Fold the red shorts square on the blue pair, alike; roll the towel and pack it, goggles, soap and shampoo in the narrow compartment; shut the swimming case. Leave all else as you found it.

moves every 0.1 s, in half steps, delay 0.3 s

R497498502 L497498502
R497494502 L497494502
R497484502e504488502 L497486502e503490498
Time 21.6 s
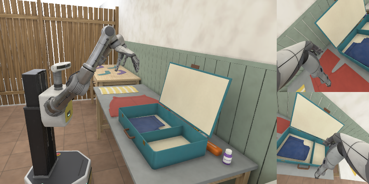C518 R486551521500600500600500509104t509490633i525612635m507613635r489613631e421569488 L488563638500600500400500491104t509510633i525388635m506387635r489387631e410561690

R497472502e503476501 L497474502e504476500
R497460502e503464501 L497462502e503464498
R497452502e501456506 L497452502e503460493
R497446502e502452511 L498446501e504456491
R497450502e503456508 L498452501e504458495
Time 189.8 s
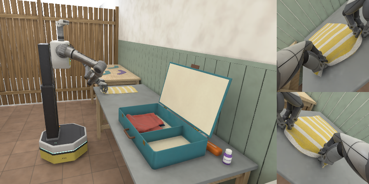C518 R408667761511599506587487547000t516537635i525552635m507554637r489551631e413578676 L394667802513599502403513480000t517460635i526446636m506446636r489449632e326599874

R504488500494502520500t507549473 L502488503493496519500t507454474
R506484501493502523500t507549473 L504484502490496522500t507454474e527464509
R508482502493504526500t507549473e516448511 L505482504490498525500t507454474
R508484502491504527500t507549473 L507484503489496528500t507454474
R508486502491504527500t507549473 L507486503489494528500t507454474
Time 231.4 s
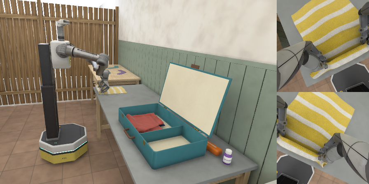C518 R401664759439578490575562524000t517540635i526555636m505554635r489551632e419561681 L386664800447578468427438470000t516461636i526446636m507445636r489449632e338584875

R502498499504498491500t506542478i493477489m501491495r500502500 L501498502504502491500t506456477i493522488m499511493r500498500
R504496502507496477500t502522490i498495497m501500498r500508500e499504494 L506496501510504478500t503476490i498505497m500501497r500492500
R504496502509494469500t500501498i499507499m502509500r500509500 L506496501512506471500t500497498i499493500m500492499r500490499
R501498502512492466500t499495499i500512500m501510500r500512500 L502498499513508468500t499504499i500487501m499491500r500491500
R498500501512492466500t499493500i498509499m501509501 L499498498514510465500t499506500i498491499m499493500r500492500
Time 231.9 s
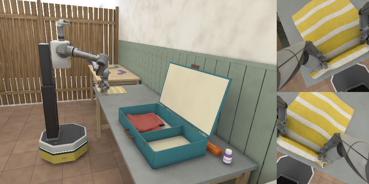C518 R402664759445583491579555527000t517541635i526556636m505555635r489554631e418561680 L387664800453583471422445469000t517460635i527444636m507443636r489446632e337585876

R497500499511492465500t499493500 L498498497514510465500t499506500
R497500499511490465500t500498500i499500499m500501500 L496502498514510465500t500502500i499500499m500499500
R494500499511490465500i500498500m500499500 L495502496514510465500i500502500m500501500
R493500497511492465500e485540488 L492500495514508465500t500499500
R491500496513492464500m500499500 L492500495514508465500e476528496
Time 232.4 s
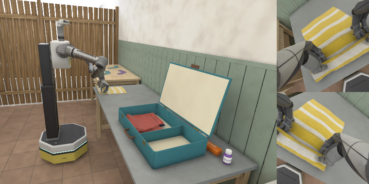C518 R404664760476597497590524538016t516535634i524567635m507567635r488566631e416570675 L389665801480597486407476472016t516465634i524433635m506434635r489435631e330591876

R491500496514494465500 L492500498511506465500t500498500e473526495
R492500495515496467500t500501500 L492500498509504466500
R492500495516496469500 L492500498509502466500
R492500495517496471500e480536491 L492500498508502467500
R495500496511498479500 L493502500505502478500
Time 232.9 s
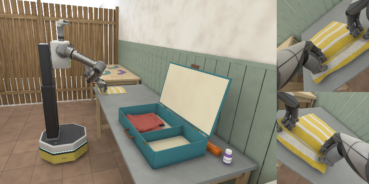C518 R403664760505600507589492544014t516535634i524565635m507565635r488566631e411581671 L388664801509600497403508476013t516464634i525435635m506435635r489434631e322599875

R497502499504500491500t500500501
R500502500 L500502500
hold
hold
R500496500499500503500 L500496500498500501500t500501500
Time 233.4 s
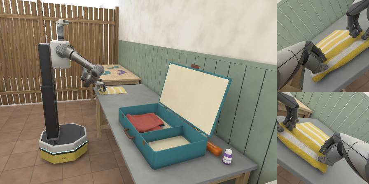C518 R403664760523596517585472544013t516536635i524565635m507565635r488566631e408587670 L388664801528596501406527479012t516463634i525435635m506435635r489434631e317604874

R500490500497500507500 L500490500499500506500
R502488499493502511500 L500488500497500514500
R500488500490502518500t500500499 L500488500497498521500
R498490501492500517500 L500490500497498518500
hold
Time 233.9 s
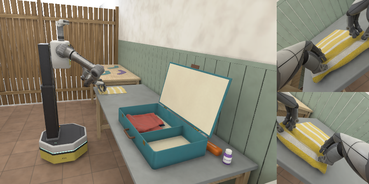C518 R403663760519597515586476544013t516536635i524565635m507565635r488566631e409584670 L388663801524597500405524478013t516464634i525435635m506435635r489434631e319602875

hold
hold
hold
hold
R496498498493502511500e511480510 L500498500497498514500e519482504
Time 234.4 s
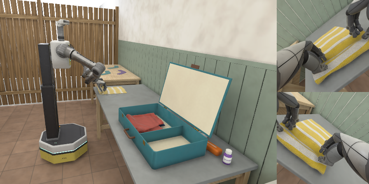C518 R403661760510599511588486545013t516536634i524565635m507565635r488566631e410581670 L388662801514599498404514477013t516464634i525435635m506435635r489434631e321600875

R493498497487504525500 L503498501493498526500
R494498499488504529500 L502498499490496530500
R494502499489506531500 L497502499490494530500
R496504498489508531500e515466512 L497504499490494530500
R499504498490508530500 L497504499489492531500
R503504501490508530500 L500504500486492530500e525472503
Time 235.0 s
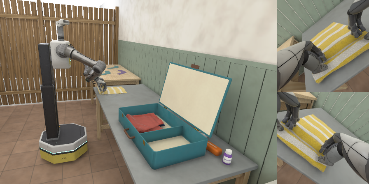C518 R401662759490599502591508542013t516536634i524565635m507565635r488566631e413575672 L387662800494599492404492474013t516464634i525435635m506435635r489434631e326595876

R503504501492508529500 L503504501488492526500
R501500502496504517500 L501502502493494516500
R500498500499502506500
hold
hold
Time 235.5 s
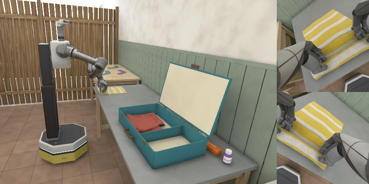C518 R401663759466594496588534534013t516536634i524565635m507565635r488566631e416568674 L387664800471594480411466470013t516464634i525435635m506435635r489434631e332590876

R490498495501498494500t500497500i501502500m500502500r500502500 L491496496501502494500t500502500i500498500m500498500r500498500
R481496493504496488500t499494500i501506500m500506500r500506500 L482494495505504490500t499505500i500494500m500495500r500494500
R479496492505494482500t499491500i500509500m500509500r500509500 L479496492508504483500t499508500i500491500m500491500r500491500
R481498493505494478500t498490500i500511500m500511500r500510500e492524498 L480500491509506480500t498510500i500490500m500490500r500490500
R486504497507494474500t499491500i500509500m500509500r500509500e490530499 L487506494511508476500t498509500i500491500m500491500r500491500
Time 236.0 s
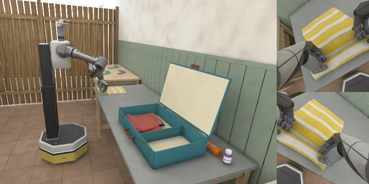C518 R399663758469595497589530535017t516534634i525567635m507568635r488568631e415570673 L385663800474595482409470470017t516466634i525433635m506433635r489432631e330590877

R490508499510492470500e487536499 L492508495512508471500t499506500m500494500
R492510498510492468500 L492510495513506468500
R493510497512494466500 L491510496512506466500
R492510495515496467500 L492510498509506466500e468528494
R492508495515496472500 L493508500506504468500e471524495
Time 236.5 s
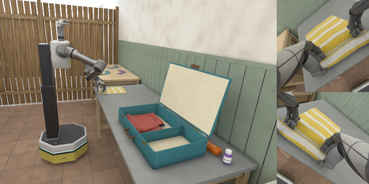C518 R397664758491600502590507542041t514523634i525579635m507580635r488580631e412579672 L383664799494600493404492474040t514477634i525421635m506421635r488420631e324598875

R496506498508498483500 L494506499504502481500
R499504498503500493500
R500500500
hold
hold
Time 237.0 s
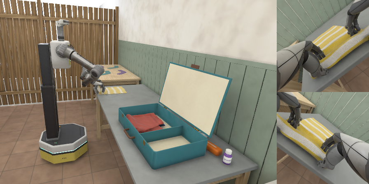C518 R397666757514598512588482544041t514522634i525580635m507580635r488580631e408587670 L383666799518598499404518478041t514478634i525421635m506420635r488420631e318604874

hold
hold
hold
hold
R499496498507500489500 L497498499503500486500
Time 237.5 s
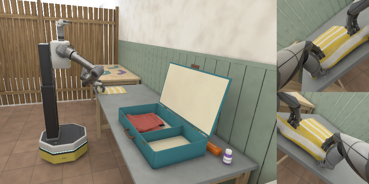C518 R397666757514598512588482544041t514522634i525580635m507580635r488580631e408587670 L383666799518598499404517478042t514478634i525421635m506420635r488420631e318603874

R499494498512498478500e486522497 L494494499505502473500
R493494497515496472500 L492494498506502468500
R491494496518496468500e481532500 L492494498507502462500e476520492
R490494495519498467500e480534503 L492494498507504462500
R491496496518498468500e479534504 L491496496508504464500
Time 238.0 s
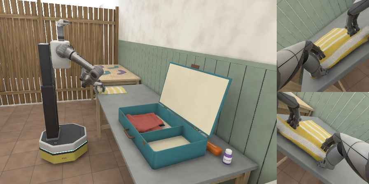C518 R397665757527594519584467544041t514522634i525580635m507580635r488580631e405591669 L383665799533594502408533479042t514478634i525421635m506420635r488420631e314607873

R491498496515498472500e480532503 L491498496506502468500
R492496495515498474500e478530495 L491498496504502472500
R495498496509498485500e483520492 L494498499504502483500
hold
L499500498
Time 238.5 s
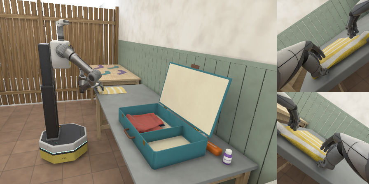C518 R396663757549581533571441539041t514522634i525580635m507580635r488580631e399600669 L382664799559581506421559484041t514478634i525421635m506420635r488420631e309611871

hold
R497498499t500502500i500499500m500498500r500498500 L497498499499500498500t500497500i500501500m500501500r500502500
R494498499502500496500t501505500i500496500m500495500r500495500e491510496 L493500497501500494500t501494500i500505500m500505500r500505500
R491502496503500493500r500495500e481518488 L491502496502500492500r500505500
R491504496499500503500t501504500i500495500m500495500r500495500e484512482 L493502497499500503500t501495500i500505500m500505500r500505500
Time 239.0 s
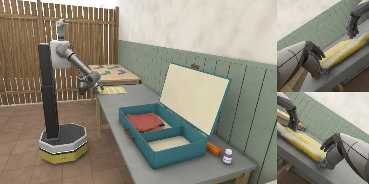C518 R396663757553578535568437538041t514522634i525579635m507579635r488580631e399601668 L382663798563578506424563485041t514477634i525421635m506420635r488420631e309612870

R496502498492502514500t501503500i500496500m500495500r500495500e497498483 L496502498496500517500t501497500i500505500m500505500r500505500
R500502500491502515500t500503500i500496500 L500504500496498519500t500496499i500502500m500501500r500505500
R501502502492500514500t500499500i499500500m499500500r500497500 L501504502496498517500t501485496i499508498m500504499r500505500
R504502502490502518500t501513497i499493498m500496499r500495500 L506502501497498518500t500501500i500501500m501500500r500501500
R509502504488502522500t502525492i498486496m500492497 L509500504496498524500t500497499i500503499m500502499r500503500
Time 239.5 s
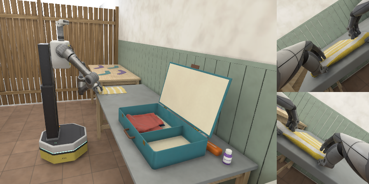C518 R395665757548582532572443539027t515529634i525572635m507571635r488571631e396603665 L381665798556582505419556483024t515469634i525429635m506427635r489429631e309612871

R515498505485502526500t503529490i499484495m500491497e525466503 L512498504493498530500t500492498i500506499m500504499r500503500
R516496507483502529500t501517494i499490497r500497500e529460505 L515496505493498535500t501488497
R514496508484502531500t499507498i500495499m500497500r500497500e528460506 L518494505493498535500t500492498r500502500
R513494506484504531500t499502500i500497500r500497500e529460508 L515494505492496533500t499499500i500502500m500502500r500503500
R515492505483504529500t499500500i500498500m500498500r500497500e528458511 L515494505492496533500t499502501i500500501r500503500
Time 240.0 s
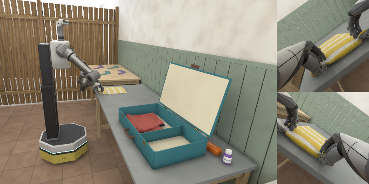C518 R397665758527594519584467544005t518544631i524564633m506566633r489566631e401596665 L383666799532595501407532480007t517457631i524436634m506432634r489433631e313607873

R515492505484502531500t499499501i500499501r500497500e527454514 L515494505493498535500t499504502i500499501
R516494507485504533500t499498501i500500501m500499501 L515492505492496536500t499503501r500502500
R516494507485504533500t499498501 L516494507491494534500t499502501m500501501r500502500
R515494505487506532500t499498501r500498500 L516494507490494532500t499502501e539462506
R514494503488508534500 L513494506487492532500i500499500e538460504
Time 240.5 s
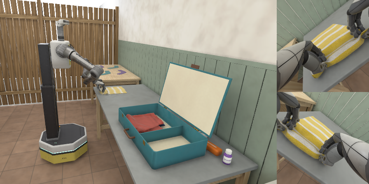C518 R400665759497600505590501543009t517539633i524564635m506565635r489562631e408585668 L386665800500600494403499475011t517462633i524436635m506433634r489437632e322599875

R517494504488508534500 L516494507487490532500r500502500
R519494507490510532500m500499500r500499500 L517496508487492532500m500501500
R519496507490508530500 L519496507488492529500
R520496506492506524500e517464523 L520494509492494524500
R520496506497504514500e512474519 L519496507495496515500
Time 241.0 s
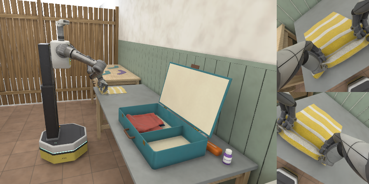C518 R403664760469595496589530535011t516536634i524564635m506564635r489560632e414573672 L390664801474595482409470471013t516464634i524435635m506434635r489439632e332590876

R519496507499502503500 L520496506499498503500
R518496505503498489500t499500500 L518496505504502491500
R516498507506494480500 L516498507508506479500
R513500506507492474500 L513500506512508474500
R512500504508492471500 L511500503512508474500
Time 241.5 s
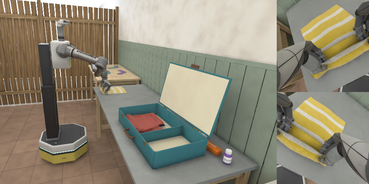C518 R409663762461592495586539532012t516536634i524564635m506564635r489559632e416568675 L395663803466592478413461469013t516464634i524435635m506435635r489440632e336586875

R508500502509494473500 L507500500510506475500
R503500501508494476500 L504500500510506478500e487514499
L500500500506504487500
R498500501502500496500
hold
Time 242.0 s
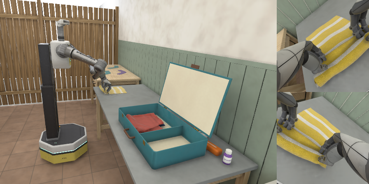C518 R413663763485599500590514541012t516536634i524564635m506564635r489559632e414575672 L399663805488599490405486473013t516464634i524435635m506435635r489440631e332591875

hold
hold
R498490497501498497500t500499500i501502501m500501500r500501500 L500488500500500496500t500501500i501499501m500499500r500499500
R498480497502498492500t499494500i501508501m500507500r500509501 L502480499502502492500t499507500i501493501m500493500r500491501
R497478499503498489500t498487500i500515501m500515500r500519500 L499480498504502491500t498514500i500486500m500486500r500484500
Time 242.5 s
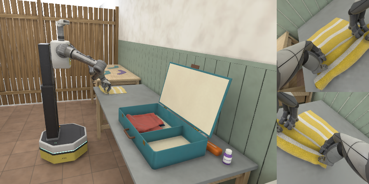C518 R413663764486599500591513541012t516536634i524564635m506564635r489559632e413575672 L399663805489599490405487473013t516464634i524435635m506435635r489440632e332591875

R496484500504498488500t498486500i500515500m500516500r500516499 L493484497505502490500t498515500i500485500m500485500r500481500
R491490496506496487500m500511500r500511499e496508493 L479490492508504486500r500486499
R482494495507496484500r500507500e493514493 L464494487507504481500
R480494494509498480500e488524489 L455494485505504478500
R481494493511498476500r500503500e484532486 L454494484506502475500
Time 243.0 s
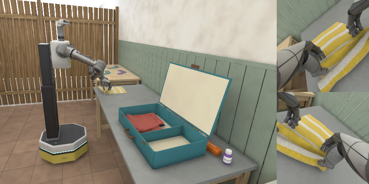C518 R413659763495600503590503543043t514521634i525581636m506581635r489578631e413576670 L399659804498600494403497475044t514479634i525419636m506419635r489420632e330592876

R484498493513498475500e482534486 L465498486507502474500e469530496
R487502494513498475500 L478500490506502472500e471526495
R491506496515498472500 L487506494504502469500e468528494
R491510496516496469500 L488512496506502468500e467532492
R490514495516496469500 L489514497508504467500e469530489
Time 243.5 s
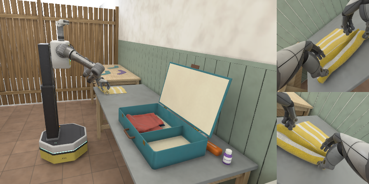C518 R410658762517598514587479544046t513520634i525582636m506582635r488583631e408584666 L390658801522598500405521478046t513481634i525418636m506418635r489417631e320600876

R491516494515498472500 L488516496508504467500e472528489
R490516495515498474500 L489516497505502471500e476524489
R492512495514498477500 L492514498503502475500e482520490
R493510497512498481500 L493510497504502476500e487516491
R493510497510498482500 L493508497504502481500
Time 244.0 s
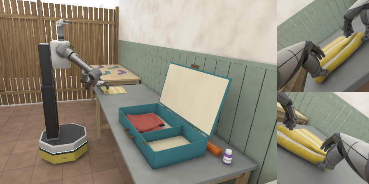C518 R408661762543585529575448540046t513520634i525582636m506582635r488583631e402595665 L389662801552586505416552483047t513481634i525418636m506418635r489417631e312608873

L496506498503502489500
hold
hold
Lt499503500
R500500500t500503500i500498500m500498500r500498500 L498500501t500499500i500502500m500501500r500501500
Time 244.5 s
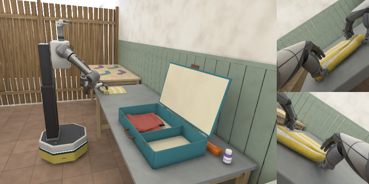C518 R408663761551579534569438538046t513520634i525582636m506582635r488583631e399600665 L388663800561579506423562485044t514478634i525418636m506418635r489417631e310610871

R497502499498500504500t501506500i500495500m500495500r500495500 L498494501498498508500t501496500i500505500m500505500r500505500
R496506498495500508500i500495500m500495500 L496492500496498519500i500505500
R497506499492502514500t501505500i500495500m500495500r500495500 L487496494495498522500i500506500m500505500r500505500
R500504500489502521500t501504500i500495500m500495500r500495500 L480504491497498518500t500498500i500506500m500505500r500505500
R500504500486502523500t501504500i500495500m500495500r500495500e517476504 L480512491499498513500t500498500i500506500m500505500r500505500
R501504502486502523500t501504500i500494500m500495500r500495500 L484516493498500508500t500497500i500506500m500505500r500505500
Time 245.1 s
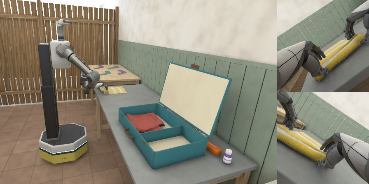C518 R408664761548582532572443539036t514525634i525577636m506577635r488578631e399599665 L387662800554584505417554483036t515474634i525423636m506422635r489422631e310609872

R501502502490502518500t501504500i500494500m500495500r500495500 L493514497498500508500i500506500m500505500r500505500
R500502500495502510500t501504500i500494500m500495500r500495500 L501506502497498511500t500497500i500506500m500505500r500505500e514492503
R501502502496500505500t501504500i500494500m500495500r500495500 L507504503497498511500t500498501i500506500m500505500r500505500
R503502501498500501500t501504500i500494500m500495500r500495500 L508504502500500507500t500498501i500506500m500505500r500505500
R502502499502500496500t501504500i500494500m500494500r500495500 L506504501501500502500t500498501i500507500m500505500r500505500
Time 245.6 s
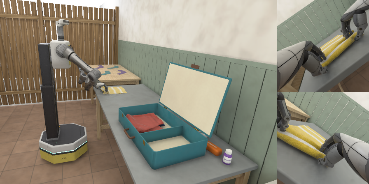C518 R407666761531592522582462543020t515532634i525567636m506569636r489569631e402595665 L383666799543590503411542481022t515470634i525433636m506431635r489430631e310609872

R500502500505500492500t501505500i500493499m500494499r500495500 L504504502501500497500t500497500i500507499m500505500r500505500
R500502500505500492500t501505500i499492499m500493499r500495500 L502504503501500494500t501496500i499507499m500505500r500505500
R502502499t500501500i499492499m500493499r500495500 L504504502t501496500i499507499m500506500r500505500
R502498499495500510500i499492499r500495500 L506498501499498513500t501495500i499507499m500506499r500505500
R502494499487502525500i499497499m500493499r500494500e523466507 L508494502495498529500t500497500i500507498m500507499r500505500
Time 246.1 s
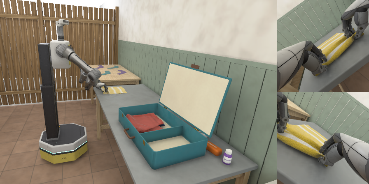C518 R408666762534591523581459542011t516535635i526561636m506563636r489562632e401596665 L385666799542591503411541481010t516465634i526441636m506437636r489438631e311609872

R500490500482502532500i499498499m500492499r500494500 L509492504492498536500t500499500m500507499r500506500
R498488501481502533500r500494499 L507488503493498538500m500505499r500506499e541466512
R496488500481504533500t501508498i500497499m500497498 L504488502493498538500t503478493i497509496m499506496r500506499e544464510
R497488499482504532500t503525493i498488496m499493496 L504490502492496536500t505461484i494517492m499510494e542464507
R498490501485504533500t505541483i495480490m499489493r500499500 L504492502489494535500t507452474i492523488m499513492r500502500
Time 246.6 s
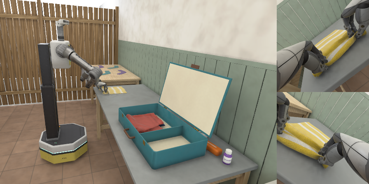C518 R408665761517598514587479544009t515531636i524555636m507557637r489555632e407588667 L386665800522598499405521478006t516467635i526447635m507442637r489444632e317604874

R499492498486506535500t507551474i493474486m499485492 L506492501489492535500t507453474
R501496497489510535500t507549474e520458516 L507496503488492534500t507453474i492524487m499513493
R501498497491510534500t507548474i492475486 L507498503485492533500t507452474i491525486m499514493
R500498500490508532500t507548474i492474486 L505500504485490533500t507452474
R500498500490508532500t507549474m504487493 L505500504487490532500t507452474
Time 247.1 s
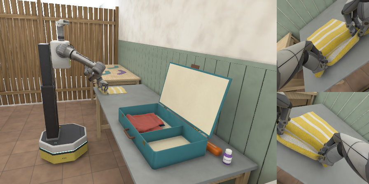C518 R406663761485599500590514541003t516535635i525553635m503555635r489551631e413576670 L387663800489599490405486473001t516463635i526448635m507444635r489448632e327595876

R497500499488508534500t507549474m504486493 L505500504489492531500t507452473m496514493
R499500498487508532500t507550474 L506500501489492531500t507451473e535474495
R499500498489508531500t507550474 L506502501487494532500t507451473
R499502498490508532500t507550473e511476529 L504502502487494532500t507451473
R498502497490506532500t507550473m502486492 L504500502489494531500t507451473
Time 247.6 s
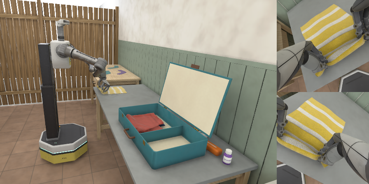C518 R405663760452587492583548529002t516535635i525552635m503554635r489550631e416568676 L387663800459587474418452469000t516463635i526448635m509445635r489449632e334588876

R498502497490504530500t507550473 L502502503489494531500t507451473
R496502498490504530500t507550473m501485492 L504502502488494529500t507451473
R497502499490506530500t507550473 L502504503486496527500t507451473m496514493
R496502498493506530500t507550473 L502504503488496526500t507451473
R496502498494504528500t507550473 L503502501488494526500t507451473
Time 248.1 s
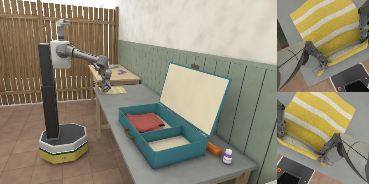C518 R404664760430571489568570520002t516535635i525552635m508554636r489551631e418565682 L388664801439570463435429472000t516463635i526448635m509445635r489449631e340585873

R498500497495502518500t507550473 L500500500493496516500t507451473m498514492
Rt507550473 Lt507451473
Rt507550473 Lt507451473
Rt507550473 Lt507451473
Rt507550473 Lt507451473m500514492
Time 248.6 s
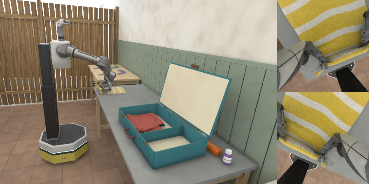C518 R403663760416553489551585514002t516535635i525552635m506554636r489551631e418568686 L388664801428553454452415477000t516462635i526448635m506446636r489449631e343586870

Rt507550473 Lt507451473
Rt507550473 Lt507451473
R497500499t507550473 Lt507451473
R500502500499502503500t507550473 L502500499498500504500t507451473
R506504501497502507500t507550473 L506504501497500507500t507451473
R512504504498502508500t507550473 L510506505496498509500t507451473
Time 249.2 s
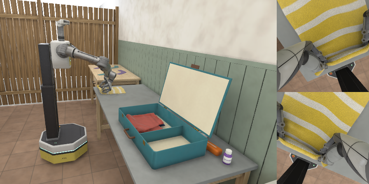C518 R403664760416553488551585514002t516535635i525552635m506554636r489551631e418568686 L388664801429553454452415477000t516462635i526448635m505446635r489449631e343586870

R515504505498502508500t507550473 L514506508496498509500t507451473
R518504505498502508500t507550473 L519504507497498507500t507451473
R520504506496500509500t507550473 L519504507497498507500t507450473
R519504507498500508500t507550473 L520506509495498508500t507450473
R519504507500502507500t507551473 L519506507t507450472
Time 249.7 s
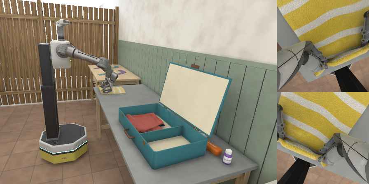C518 R407665761412546489545589511001t516535635i525551635m505553635r489551631e417571690 L392664802426546451459411479000t516463635i526448635m505447635r489449631e347587866

R515504505t507551473 L516506507498500504500t507450472
R511504503t507551473m500486492 L510506505t507450472
R508504502t508551473 L505506504t507450472m500512492
Rt508551473 L502506503t507450472
Rt508551472 Lt507450472
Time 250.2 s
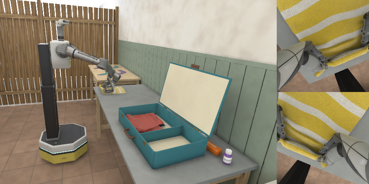C518 R410665762410543490542590510001t516534635i525551635m505552636r489551631e417573694 L396664803425543450461410480000t516463635i526448635m505448636r489449631e350587863

Rt508551472 Lt507450472
Rt508551472 Lt507450472
R498500497500498493500t508551473e503488498 L495502496501502494500t507450472m498513492
R492494495504496481500t508551473 L490496495507506484500t507450472
R484488493506494472500t508551473 L483492492511506476500t507450472
R475486490509494469500t507551473m500485491 L475488490514506470500t507450472
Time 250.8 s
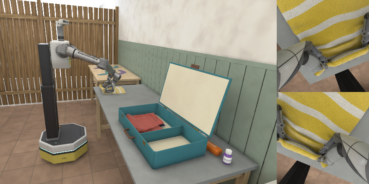C518 R411665763411544490543590510001t516534635i525551635m505552636r489551631e417571693 L396664804425544450461410480000t516463635i526448635m507448636r489449631e349587864

R469486489509494466500t507551473 L468488487515508467500t507450472e471486532
R468490490511494465500t507550473 L468490487515508467500t507450472
R471494492512494466500t507550473 L472494489515506467500t507450472
R474498493510494468500t507550473 L476498489512506466500t507450472
R481498493510494470500t507550473 L483498492510506470500t507450472
